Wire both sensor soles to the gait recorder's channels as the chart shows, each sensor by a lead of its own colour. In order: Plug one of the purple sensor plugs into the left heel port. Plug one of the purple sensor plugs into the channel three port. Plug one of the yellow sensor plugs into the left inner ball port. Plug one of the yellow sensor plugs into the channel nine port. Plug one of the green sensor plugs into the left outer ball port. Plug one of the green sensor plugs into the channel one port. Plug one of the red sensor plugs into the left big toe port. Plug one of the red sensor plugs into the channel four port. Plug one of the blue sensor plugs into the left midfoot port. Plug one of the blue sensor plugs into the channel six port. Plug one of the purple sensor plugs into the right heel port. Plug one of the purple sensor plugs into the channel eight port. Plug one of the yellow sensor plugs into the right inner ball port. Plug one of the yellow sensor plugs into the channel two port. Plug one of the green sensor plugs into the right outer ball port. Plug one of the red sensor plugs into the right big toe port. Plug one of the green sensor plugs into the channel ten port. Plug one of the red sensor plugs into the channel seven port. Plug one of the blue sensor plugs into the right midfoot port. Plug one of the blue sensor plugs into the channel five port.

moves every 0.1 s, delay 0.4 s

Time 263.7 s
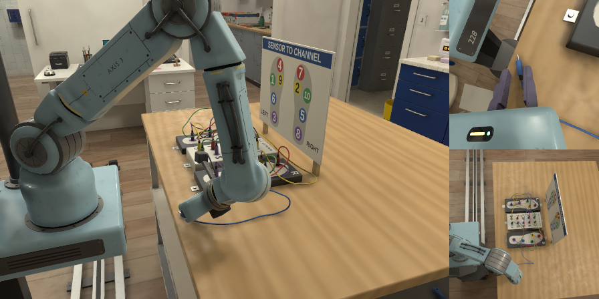C524 R481612420440561551565500576023e487504404

hold
hold
R500503500500500500490
R500503500500500500490
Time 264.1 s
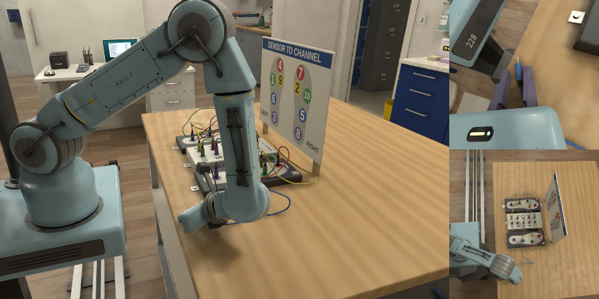C524 R479617421435553555565500576023e492511401

R500503500500500499490
R500503500499500499490
R500503501499500499485
hold
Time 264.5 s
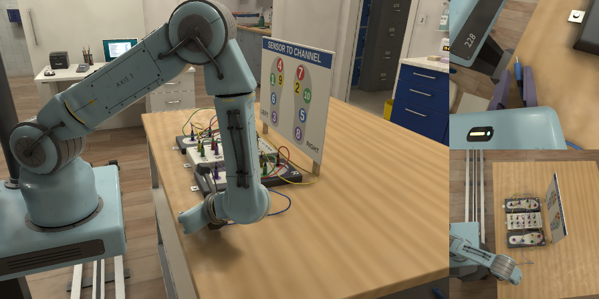C524 R479617421435553555565500576023e492512401

hold
hold
hold
hold
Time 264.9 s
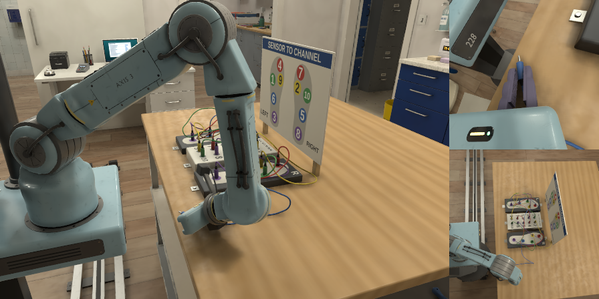C524 R479617421435552555564501576012e492512401

R501491502498499497500
R502479504495498494500
R502466506492497490500
R503458509491495488500
R503455511490494486500
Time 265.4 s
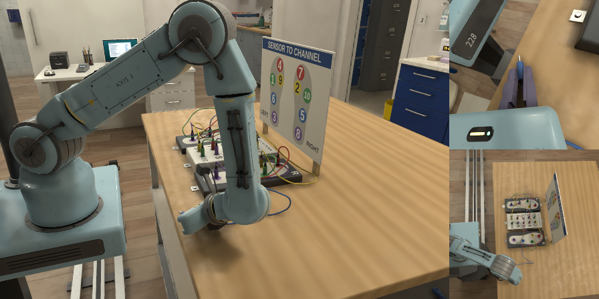C524 R479617421435553554564500577011e492512401

R505453513489494485500
R506454516489493485500
R506457521490493485500
R508466530491494485500
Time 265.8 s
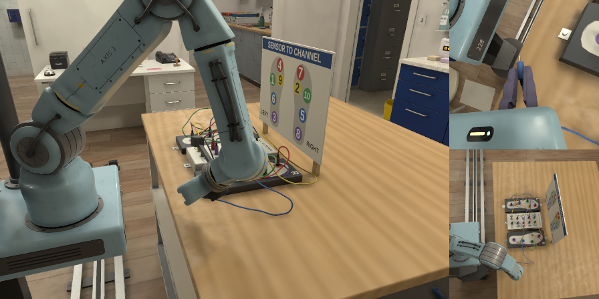C524 R480601424442569544560500580011e480495409

R510476539491494485500
R512488547491494484500
R512496550492494483500
R512500550492494483500
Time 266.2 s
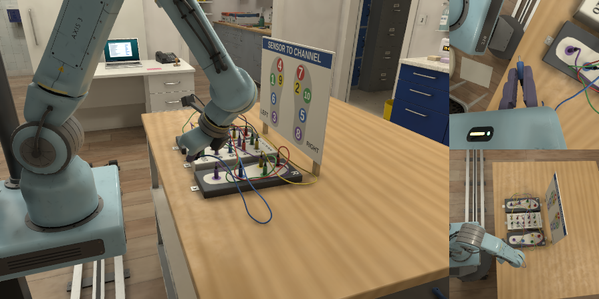C524 R482582432457586526552500586011e455477419

R512501550493494483500
R513501550493494483500
R513500550493494483500
R513500550494494483500
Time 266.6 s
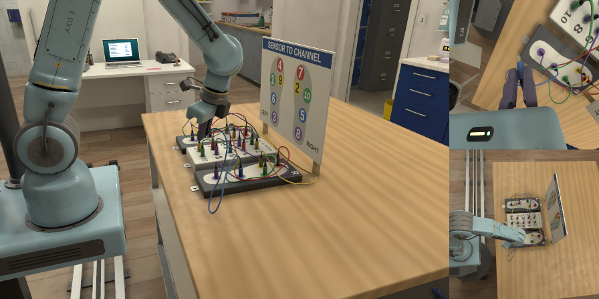C524 R487577452477597511543500590011e443472428

R513500551494493482500
R513501551494493482500
R512504550495494482500
R512514546495494481500
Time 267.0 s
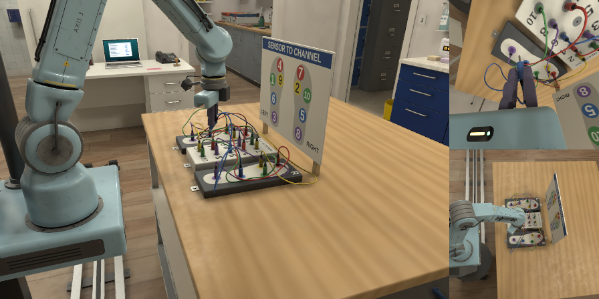C524 R493577474502600499535500594011e440474439

R511525537496494482500
R508534524496496484500
R505536510497498486500
R503533502498498490500
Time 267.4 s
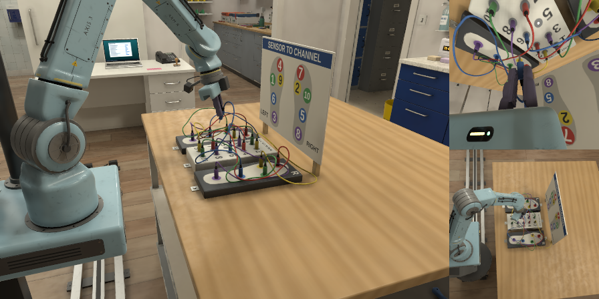C524 R498579496529596492526500597011e438478454

R501526499499499495500
R501514497
R500505498
hold
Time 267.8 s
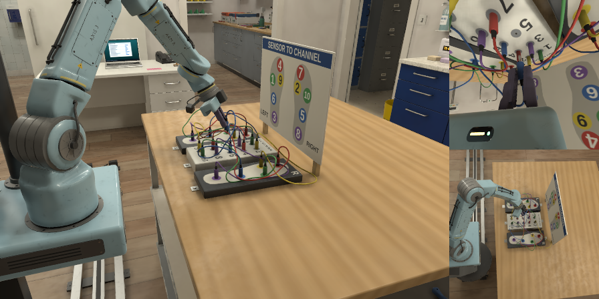C524 R501593506550586490520500598011e433488474

hold
R501506498
R500512497
R500512498
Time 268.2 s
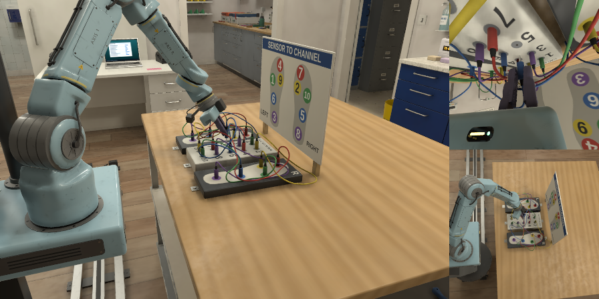C524 R501598506552585490519499598011e430493481

R500509499
R500507500
R500508500
R500509500
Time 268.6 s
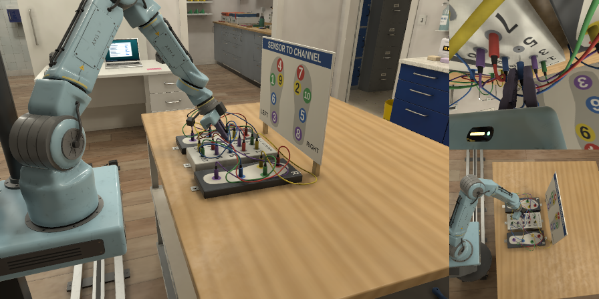C524 R501601505552585490519500598011e431494482

R500514500
R500517500
R501516499
hold
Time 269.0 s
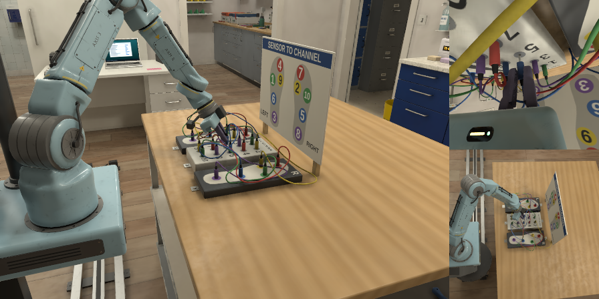C524 R501603505552585490519499598011e431496485

hold
R501503499
R501500499e505498496
R501499499e504498496
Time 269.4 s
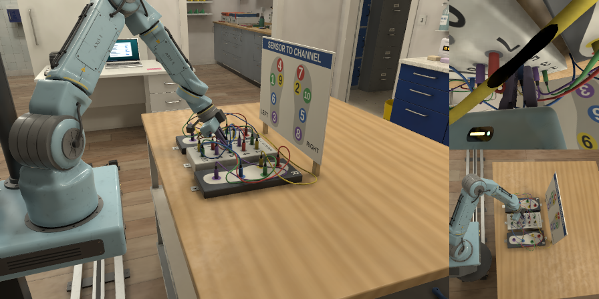C524 R501606505552585490519499598011e430499487

Re502499499
hold
hold
R500499499499500499512
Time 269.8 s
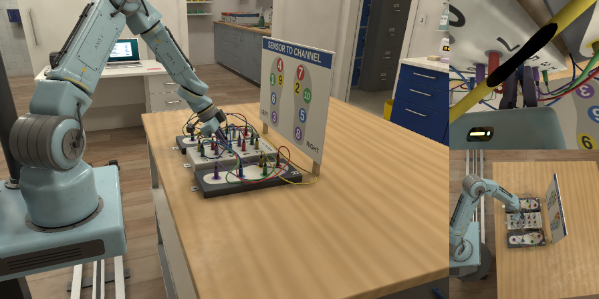C524 R501606505552585490519500598011e431498487

hold
hold
hold
hold
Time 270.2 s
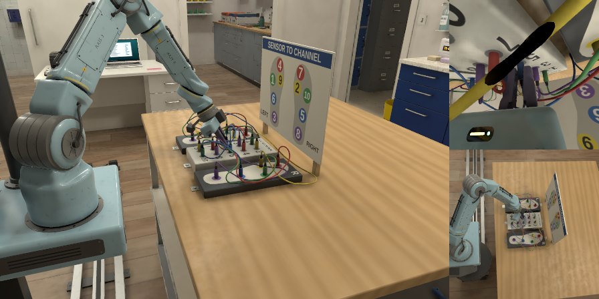C524 R501606505552585490519500598011e432498486

hold
R500500499500501500500
hold
R500499499
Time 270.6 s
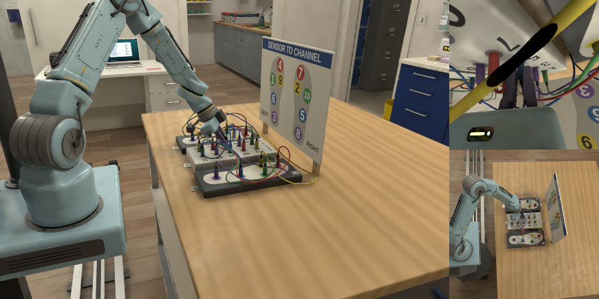C524 R501606505552585490519500598013e431498487

R500491501
R499481503
R498471503
R499463502
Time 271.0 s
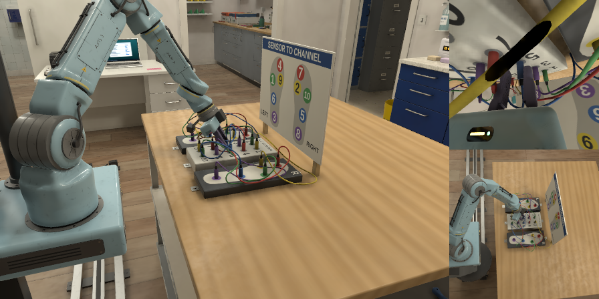C524 R501606505552585489520500598023e431498486

R501458500
R501457500
R500461500
R500468500
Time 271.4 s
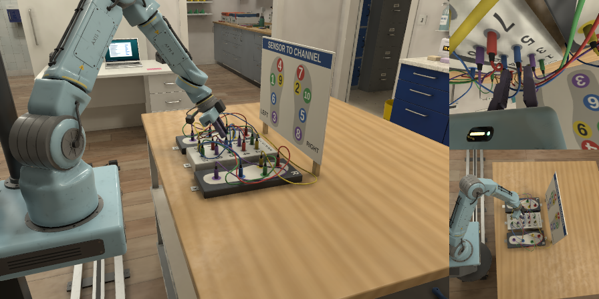C524 R501599506552585489520500598023e431493482

R500483501
hold
R500500500
hold
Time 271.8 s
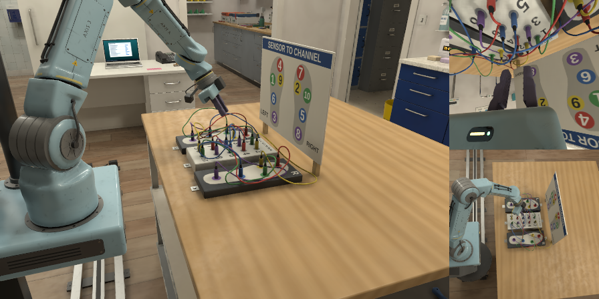C524 R500579506552585490520500598023e429484470

R500499499
R500493499
R498486499
R489482495
R479481491
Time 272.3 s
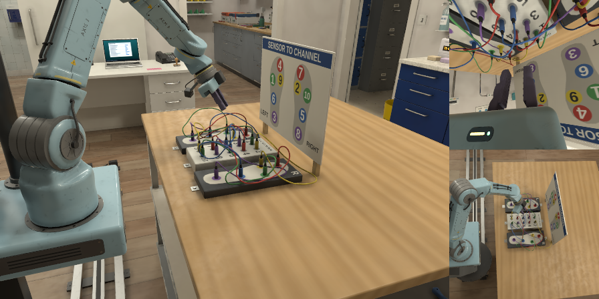C524 R501576506552585489520500598023e428482467

R469485487
R465488485
R465491485
R468493486
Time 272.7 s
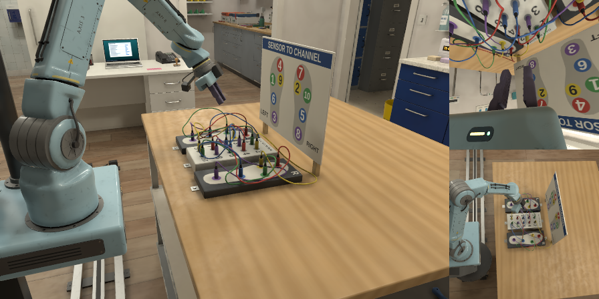C524 R499571505552585489520500598023e426479463

R472495488
R478496490
R487498494
hold
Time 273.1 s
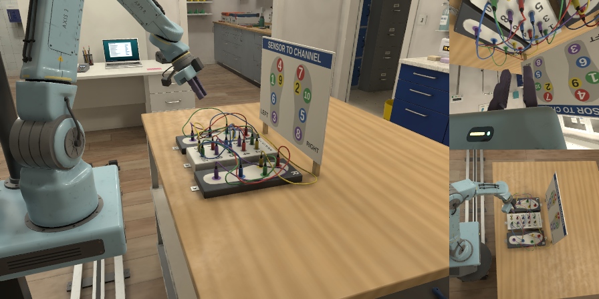C524 R483565498552585490520500598023e418473453

hold
hold
R500500500500500500540
R500500500500500500540
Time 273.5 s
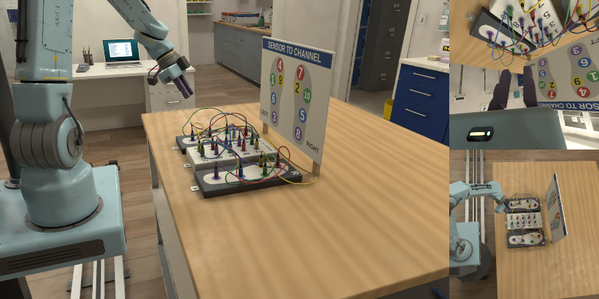C524 R475564494552585490520500598023e414470446

R500500500500500500540
R500500500500500500536
hold
hold
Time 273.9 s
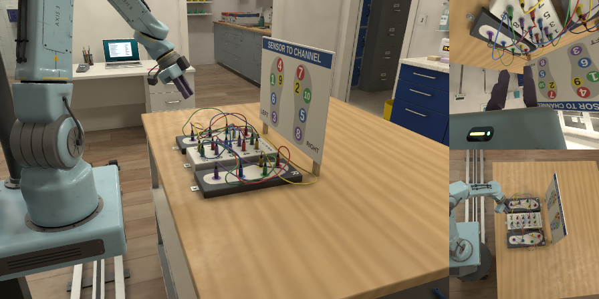C524 R475564495552585489520500598031e414470446

hold
hold
hold
hold
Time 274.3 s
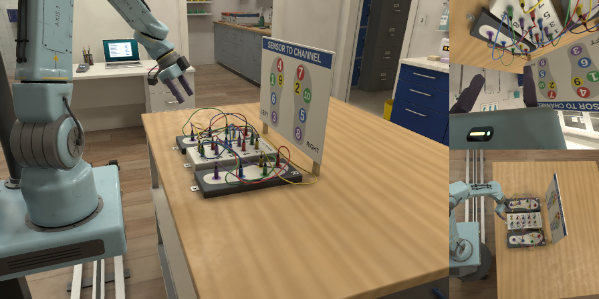C524 R475564495552585489520500598072e414470446

hold
hold
hold
hold
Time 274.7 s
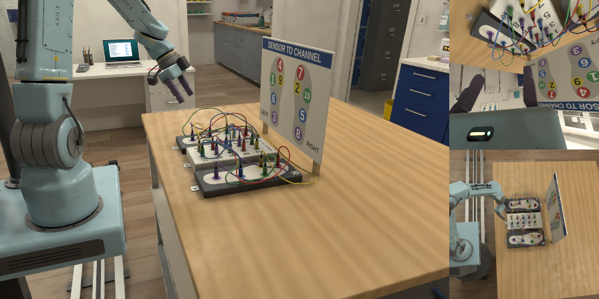C524 R475564495552585489520500598072e414470446

hold
hold
hold
hold
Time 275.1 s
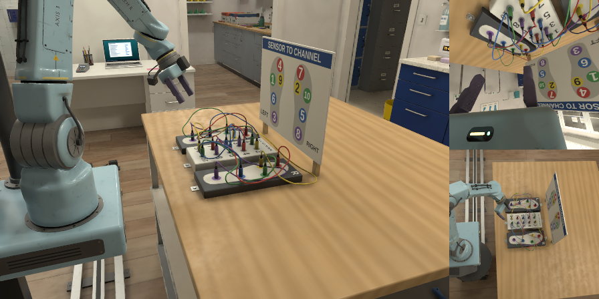C524 R475564495552585489520500598072e414470446

done
